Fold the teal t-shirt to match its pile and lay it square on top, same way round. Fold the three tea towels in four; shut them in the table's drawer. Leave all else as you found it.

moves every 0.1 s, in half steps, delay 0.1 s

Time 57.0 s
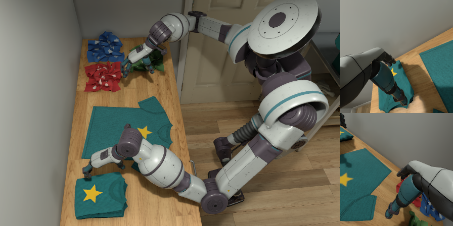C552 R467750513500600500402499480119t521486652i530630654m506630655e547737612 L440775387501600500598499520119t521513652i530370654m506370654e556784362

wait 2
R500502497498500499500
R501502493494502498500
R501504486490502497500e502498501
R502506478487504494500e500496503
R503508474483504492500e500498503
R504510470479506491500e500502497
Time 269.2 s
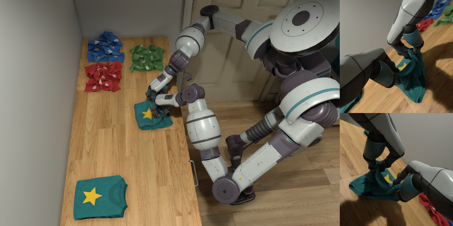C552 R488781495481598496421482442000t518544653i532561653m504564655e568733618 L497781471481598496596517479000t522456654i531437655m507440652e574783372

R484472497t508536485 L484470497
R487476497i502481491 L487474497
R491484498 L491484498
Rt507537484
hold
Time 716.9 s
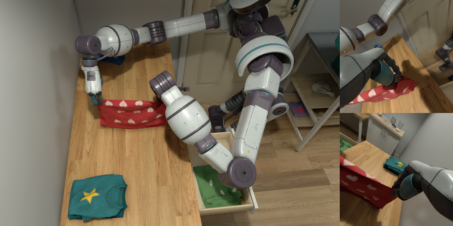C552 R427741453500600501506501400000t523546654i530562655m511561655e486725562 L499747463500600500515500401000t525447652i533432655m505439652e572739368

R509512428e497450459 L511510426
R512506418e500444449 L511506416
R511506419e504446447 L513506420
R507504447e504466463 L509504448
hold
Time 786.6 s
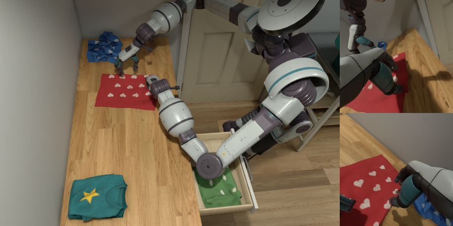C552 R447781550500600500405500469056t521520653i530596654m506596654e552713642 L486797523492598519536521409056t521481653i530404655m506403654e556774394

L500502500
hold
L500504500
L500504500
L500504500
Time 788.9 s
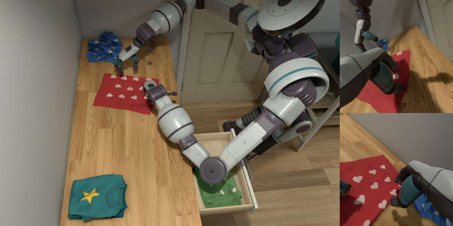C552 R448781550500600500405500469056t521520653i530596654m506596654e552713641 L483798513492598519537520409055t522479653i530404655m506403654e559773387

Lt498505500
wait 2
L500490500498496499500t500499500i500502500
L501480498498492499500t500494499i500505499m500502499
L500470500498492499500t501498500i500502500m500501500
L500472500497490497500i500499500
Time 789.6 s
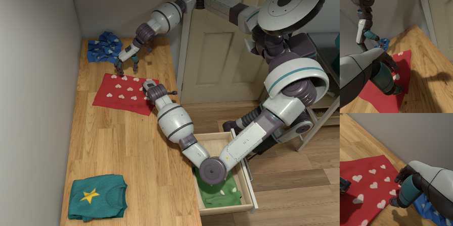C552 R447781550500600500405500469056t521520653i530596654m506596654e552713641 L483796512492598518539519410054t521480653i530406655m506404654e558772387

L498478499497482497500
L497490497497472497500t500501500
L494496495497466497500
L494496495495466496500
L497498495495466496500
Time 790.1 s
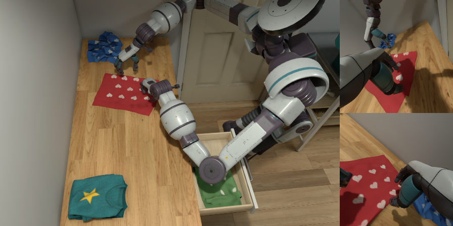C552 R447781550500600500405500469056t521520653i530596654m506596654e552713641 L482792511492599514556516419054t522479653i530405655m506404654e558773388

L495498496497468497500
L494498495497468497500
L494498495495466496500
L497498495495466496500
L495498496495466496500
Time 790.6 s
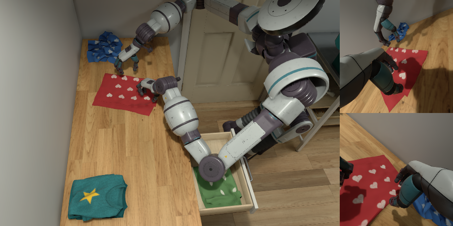C552 R447781550500600500405500469056t521520653i530596654m506596654e552713641 L480791509492599508578511438054t521479653i530405655m506404654e558776393

L494498495495466496500
L494498495494468498500e491506527
L494502495497468497500e493506525
L496508499497470497500
R500500500 L496512499498470496500
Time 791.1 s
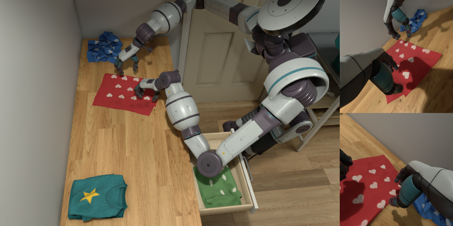C552 R447781550500600500405500469056t521520653i530596654m506596654e552713641 L479791508494600504592507460054t521479653i530405655m506404654e557779400

L496512499498470496500
L496510499498468496500
L496512499498470496500
L494512501498470496500
L494512498498472496500
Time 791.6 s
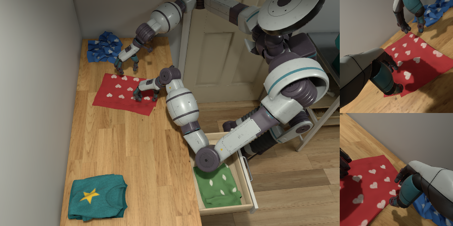C552 R447781550500600500405500469056t521520653i530596654m506596654e552713641 L478793507497600502599503490054t521479653i530405655m506404654e557783408

L497506500498482499500
L498502499
hold
hold
L500514500498500499500
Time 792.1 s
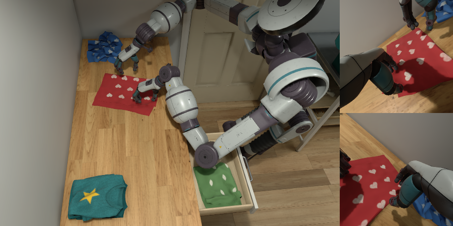C552 R447781550500600500405500469056t521520653i530596654m506596654e552713641 L477795507499600501600501503054t521479653i530405655m506404654e557784413

L500524503e501502498
L502522501498500499500
L500508500
hold
hold
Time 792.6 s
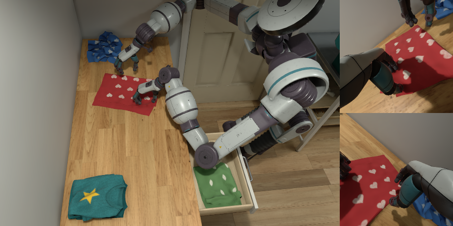C552 R447781550500600500405500469056t521520653i530596654m506596654e552713641 L477799507499600500600501503054t521479653i530405655m506404654e557785412

hold
L500502500
L500504500
L500506500
L500506500
L500506500
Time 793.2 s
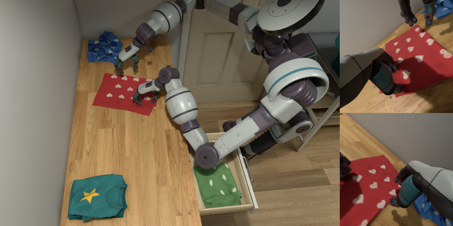C552 R447781550500600500405500469056t521520653i530596654m506596654e552713641 L477799507499600500600501503054t521479653i530405655m506404654e557785412

L500506500
L500506500
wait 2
Lt500497500i500504500m500503500
Lt500495500i500505500m500505500
Li500505500m500505500
Li500506500m500505500
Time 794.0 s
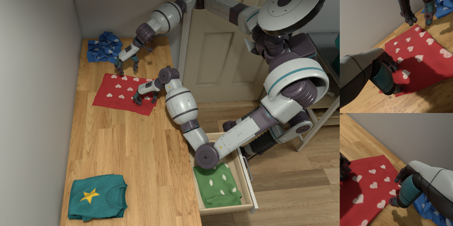C552 R447781550500600500405500469056t521520653i530596654m506596654e552713641 L477800507500600500600500503052t521479653i530407655m506406654e558785412

Lt500496500i500506500m500505500
Li500506500m500505500
Lt500496500i500506500m500505500
Lt500495500i500506500m500505500
Lt500495500i500506500m500505500
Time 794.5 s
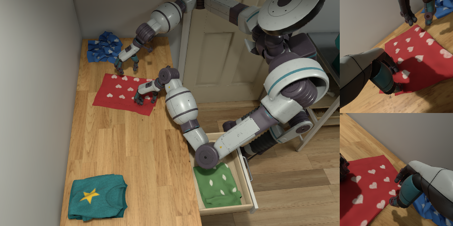C552 R448781550500600500405500469056t521520653i530596654m506596654e552713641 L478800507500600500600500503041t521476653i529416655m506414654e558785413

Lt500494500i500507500m500505500
Lt500494500i500507500m500505500
Lt500494500i500507499m500505500
Lt500494500i500507499m500505500
Lt501493500i500507500m500505500
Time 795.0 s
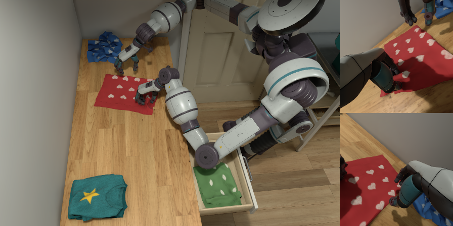C552 R448781550500600500405500469056t521520653i530596654m506596654e552713641 L478800507500600500600500503026t521470654i529426655m506422654e557785413

Lt501493500m500505500
Lt501493500i500506500m500505500
L500506500t500492500i500507500m500505500
Lt500492499i500507499m500506500
Lt500492500m500506500
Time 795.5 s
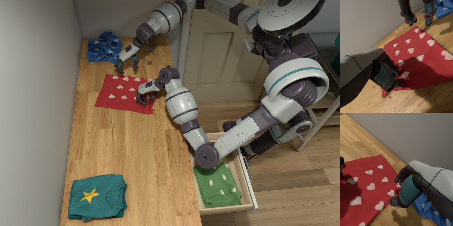C552 R448781550500600500405500469056t521520653i530596654m506596654e552713641 L478799507500600500600500503011t521463654i529434655m506430655e557785413

L498506499t500492499m500506499
Lt501497499m500506499
Lt501489497i500506498m500504498
Lt503477492i499514494m501508496
L501504498t504465486i499522490m501511494
L501506498t505462484i499524488m501511494
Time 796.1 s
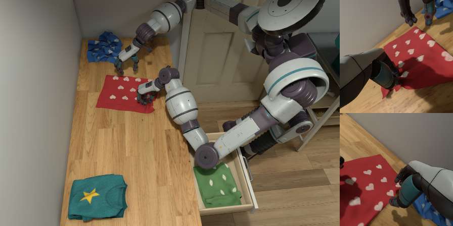C552 R447781550500600500405500469056t521520653i530596654m506596654e552713641 L477799507499600500600501503001t521459654i530439654m505436655e557785412

hold
hold
L500506500
Li499525488
hold
hold
Lm501509495
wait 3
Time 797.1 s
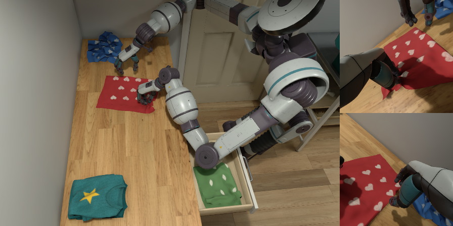C552 R447781550500600500405500469056t521520653i530596654m506596654e552713641 L477799507499600500600501503000t521457653i530438655m505439653e558785412

L501506498t505463484
hold
hold
L500506500
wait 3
L500494497
L500486497
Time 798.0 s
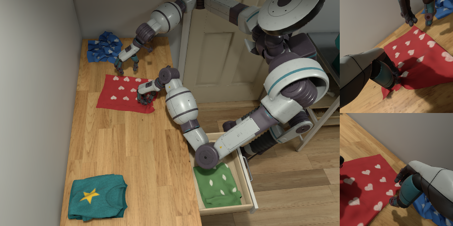C552 R447781550500600500405500469056t521520653i530596654m506596654e552713641 L477799507499600500600501503000t521456653i530438655m505439653e558785412

L501482496
L501478496
L499476494
L498478496
L498486499
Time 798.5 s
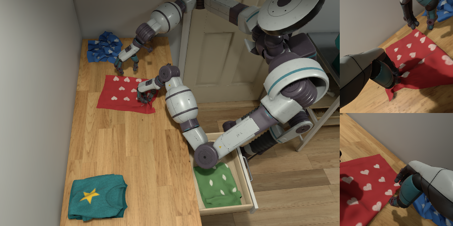C552 R447781550500600500405500469056t521520653i530596654m506596654e552713641 L477794506499600500600501503000t521456653i530438655m505440653e556784412

hold
L500500500
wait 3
L498498493500502500500
L497494485500504500500
L496492479500506500500
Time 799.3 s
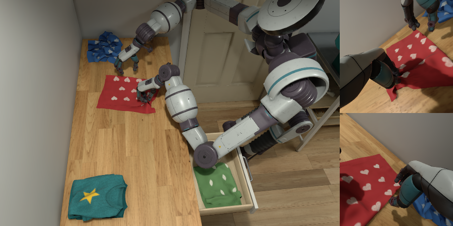C552 R447781550500600500405500469056t521520653i530596654m506596654e552713641 L477793505499600500600501503000t521456653i530438655m505440653e556783412

L496492479500506500500
L495492481500506500500
L497492482501506498500
L495498481501506498500
L494504482500506500500
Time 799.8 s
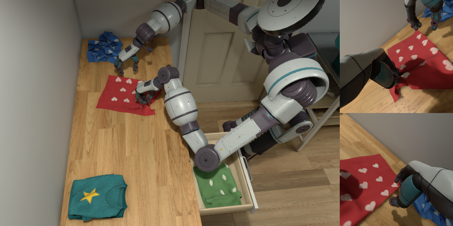C552 R447781550500600500405500469056t521520653i530596654m506596654e552713641 L476791500499600500600501497000t521456653i530438655m505440653e556782407

L495508483500508500500e504494475
L496508486500508500500
L495508483500506500500
L494510485500506500500
L494512488
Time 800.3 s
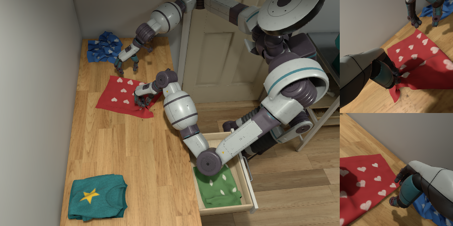C552 R447781550500600500405500469056t521520653i530596654m506596654e552713641 L475792496500600500600500491000t521456653i530438655m505440653e558781402

L496518492
L498520493
L497520495
hold
L498504499
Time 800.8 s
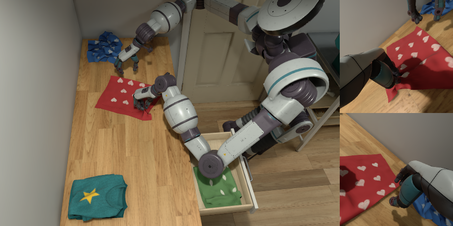C552 R447781550500600500405500469056t521520653i530596654m506596654e552713641 L474796494500600500599500490000t521456653i530438655m505440653e560782400

hold
hold
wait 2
L503482505
L506464512
L506452515
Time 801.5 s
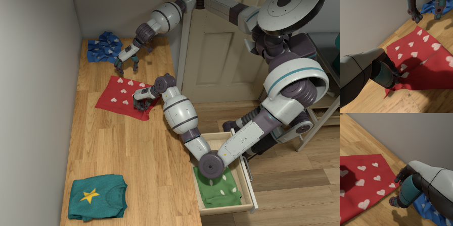C552 R447781550500600500405500469056t521520653i530596654m506596654e552714641 L474796494500600500599500490000t521456653i530438655m505440653e560782400

L506454515e476482511
L506454512
L506452512
L507454513
L506458515
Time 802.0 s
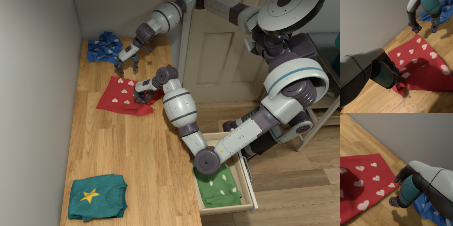C552 R447781550500600500405500469056t521520653i530596654m506596654e552713641 L475785497499600500599501490000t521456653i530438655m505440653e554778403

L502472510
hold
hold
hold
hold
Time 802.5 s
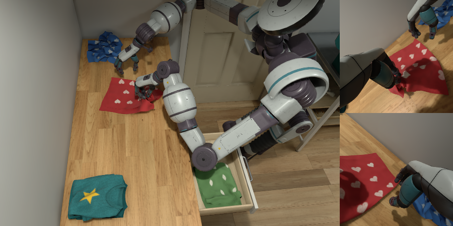C552 R447781550500600500405500469056t521520653i530596654m506596654e552714641 L476778499499600500599501490000t521456653i530438655m505440653e551776405

hold
hold
R487500482501488498500
R474500462504474495500
R466500450503466493500
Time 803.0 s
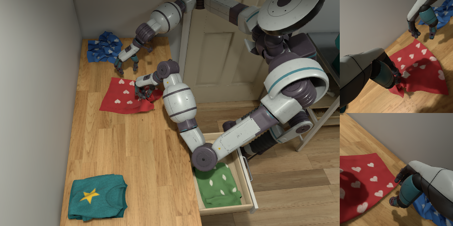C552 R447781549500600500406500467056t521520653i530596654m506596654e551714641 L476778499499600500599501490000t521456653i530438655m505440653e551776405

R465500451503466493500
R466500452504468495500
R469498452504468495500
R469500452504466495500e452500448
R466500452504466495500e450498444
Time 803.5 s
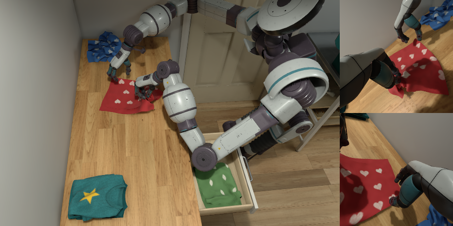C552 R439781537505600505420507441056t521520653i530596654m506596654e538715629 L476778499499600500599501490000t521456653i530438655m505440653e551776405

R466502452505468494500e450498441
R468502451503468493500
R469504447504470495500
R471510443505472497500
R475518442507474498500
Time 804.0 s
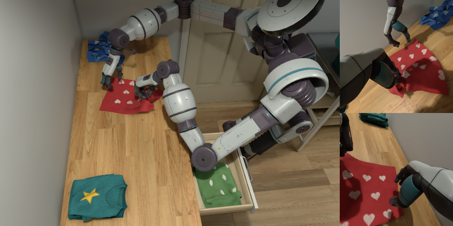C552 R430781524508599510441513421056t521520653i530596654m506596654e525715614 L476778499499600500599501490000t521456653i530438655m505440653e551776405

R474516440507474498500
R472516442507474498500
R472514442507472498500e461502415
R474516440507472498500e463500412
R475518442507474498500
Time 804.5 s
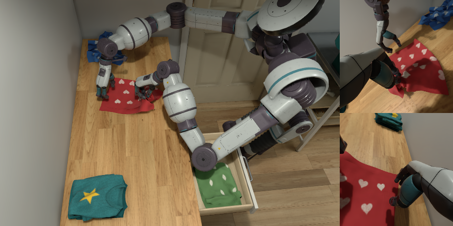C552 R424786510508598518461519410056t521520653i530596654m506596654e515718594 L476778499499600500599500490000t521456653i530438655m505440653e551776405

R480540451507478498500
R484554462506480499500
R492544481503488500500
R498518493
hold
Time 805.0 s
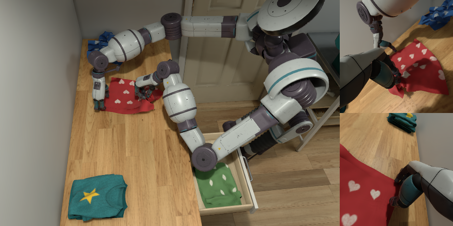C552 R419795498506597524480524405056t521520653i530596654m506596654e509722574 L476778499500600500599500490000t521456653i530438655m505440653e551776405

hold
hold
hold
hold
R499504502
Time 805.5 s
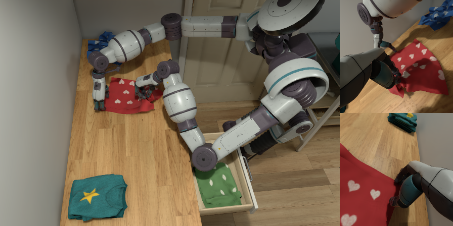C552 R419795499505597524479524405056t521520653i530596654m506596654e509722574 L476778499499600500599501490000t521456653i530438655m505440653e551776405

R500508503
R500512503
R500512503
R500512503
R501514506i500501501
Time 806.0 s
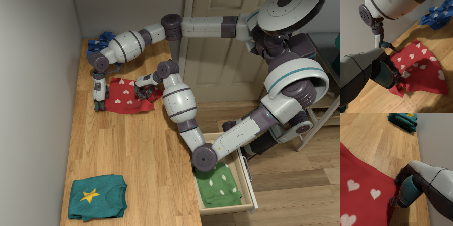C552 R419797499505597523479524405056t521520653i530595654m506596654e510723574 L476778499499600500599501490000t521456653i530438655m505440653e551776405

Ri500502501
hold
hold
hold
Ri500503501
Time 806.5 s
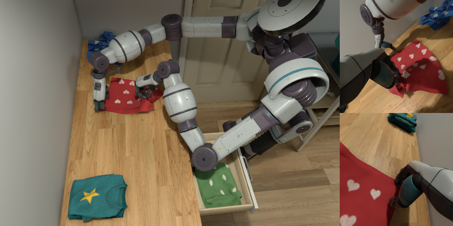C552 R419797499505597522479522405056t521519653i530595654m506596654e510724575 L476778499499600500599501490000t521456653i530438655m505440653e551776405

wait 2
L500498500t504466486i498523489m502507496
R500514503i500504501 L504496501t503473490i498519492m501505498
L504496501t502480493i499514494m501503498
L504496501t501485496i497510496m500502499
L506496499t502488497i496506498m500501500
Ri500505500 L507496501t503490497i498505498m500501500
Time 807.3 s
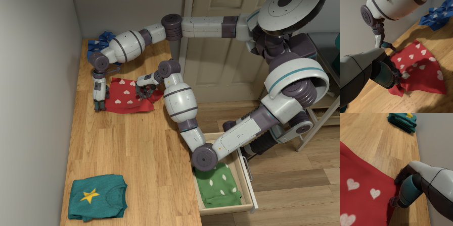C552 R419796499505597522479522405056t521519653i530595655m506596654e510724575 L477777499499600500599501490000t519456653i531440654m506439653e551776405

L506496499t503491498m500501500
L504496501t503493498i499505498m500501499
L504496501
Ri500505501 L504496501t503494499
Ri500506501 L504496501t503495499i500505499m500501500
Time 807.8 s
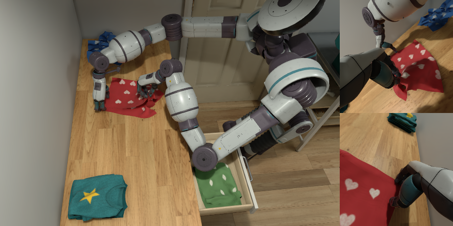C552 R419797499505597522479522405056t521519653i530595654m506596654e510724575 L479775500499600500599501490000t519455653i530438655m506438654e551776405

L504496501
L504496501
L506496499i500504499
L506496499
L506496499
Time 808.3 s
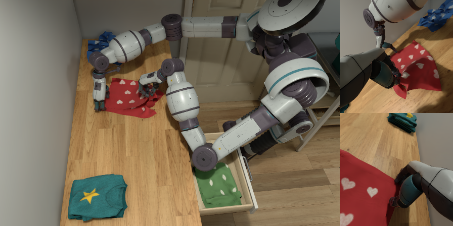C552 R419796499505597522479522405056t521519653i530595655m506596654e510724575 L481774500499600500599501490000t519456653i530438655m506438654e551776406

L504496501
Ri501507500 L504496501t502495499
hold
hold
hold
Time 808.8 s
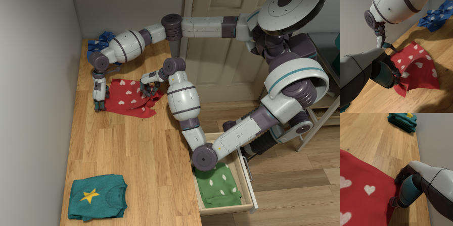C552 R419797499505597522479523405056t521519653i530596654m506596654e510724575 L483773500499600500599501490000t519455653i530438655m506438654e551776406

hold
hold
hold
Ri500507501
L497504500
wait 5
Ri500507501 L496502502
L498508512
L501516524e497500513
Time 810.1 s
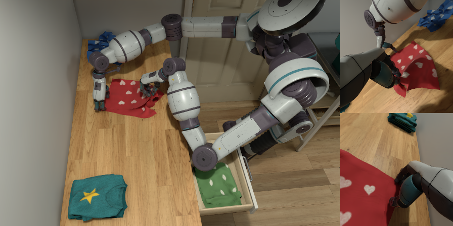C552 R419796499505597522479523405056t521519653i530596654m506596654e510724575 L483773500499600500599501490000t519455653i530438655m506438654e551776406

Ri500507501 L503520531
L502520532
L503522531
L505520532
L503520531
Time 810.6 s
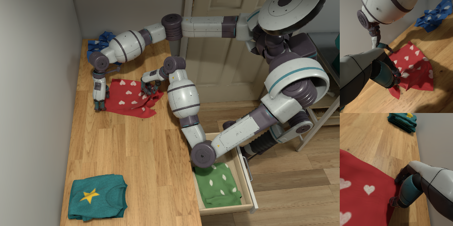C552 R419796499505597522479523405056t521519653i530596655m506596654e510723575 L484777507499600500599501490000t519455653i530438655m506438654e551777410

L502520532e488492508
L502520532e478478498
L503518528e482482501
L501512518501500498500e495494506
hold
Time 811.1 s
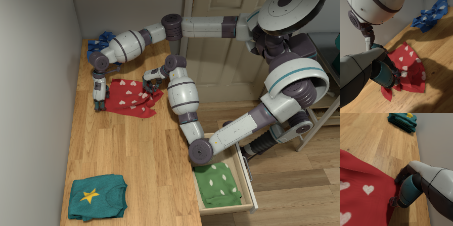C552 R419796499505597522479523405056t521519653i530596655m506596654e510724575 L485782515499600499599501490000t519455653i530438655m506438654e548775413

L497500500
hold
hold
Ri500508500 Lt502496499i499503499m500499500
Lt502504500i500492501m500489501
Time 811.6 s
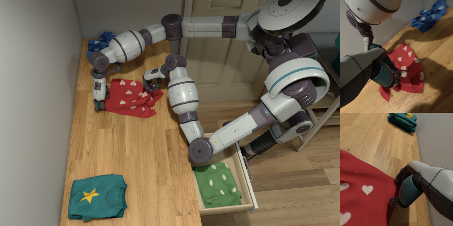C552 R419796499505597522479523405056t521519653i530596655m506596654e510723575 L486782516500600500599500490000t519455653i530438655m506438654e548775414

Lt502516500i500478502m500482501
Lt502522500i500470500m500469501
Lm500478500
Lt500510500i500485498m500486499
hold
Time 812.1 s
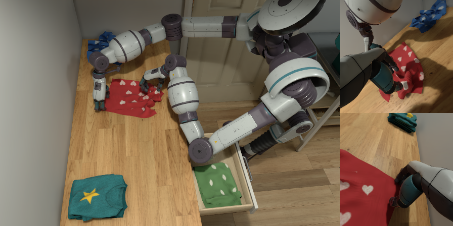C552 R419796499505597522479523405056t521519653i530596654m506596654e510723575 L486782516500600500599500490047t521476653i530409655m505408655e548775414

hold
hold
hold
hold
hold
Ri500507501
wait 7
R502486501500510500500t500502500i500501500m500498500 L496484486500498500500
R502464501496522502500t500506500i500497500 L496468473500494500500
R501460498495532503500t500502500i500497500m500499500 L494472467500492500500
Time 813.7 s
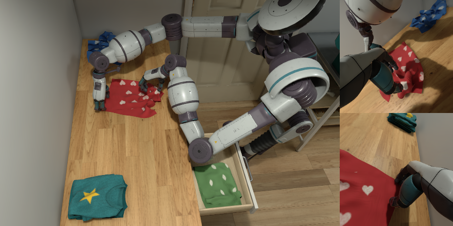C552 R419796499505597522479523405056t521519653i530596655m506596654e510723576 L486782516500600500599500490053t521478654i530405655m505405655e548775413

R506476492493536505500t500505500i500497500m500498500 L498492470498492499500
R506492492493536505500t500499500m499500500 L495504468498492499500
R503496493493536505500e508488535 L492506468500492500500
R501498493493538505500m500501500 L492508468500492500500
R502496491493538505500 L494506469500492500500
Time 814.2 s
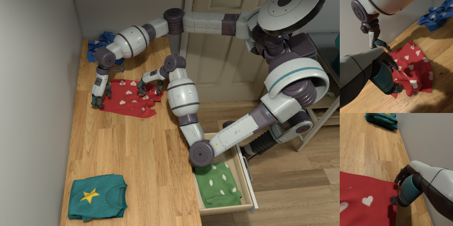C552 R420790497507599514449516416051t522523653i530594655m505594654e512720586 L484778507500600500600500497053t521478654i530405655m505405655e549775409

R503496493493536505500 L495504468500492500500e508496478
R503494493493536505500 L495504468500492500500
R503496493493538505500 L495504468500492500500
R505496491493538505500 L494506472500492500500
R502500491496536505500 L494510475500492500500
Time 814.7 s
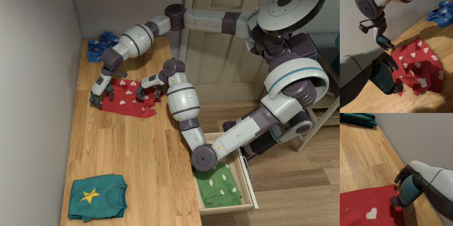C552 R421789495507600506423509436052t521522653i530594655m506595654e514718592 L482780499500600500600500504053t521478654i530405655m505405655e551775404

R499502492499536504500 L495516478498494499500
R500504490500536503500e495494491 L496518479498494499500
R500504490500536503500e494494488 L496516479500494500500
R499502489499536504500e494498485 L497516482500494500500
R502504488500536503500 L497516482500494500500
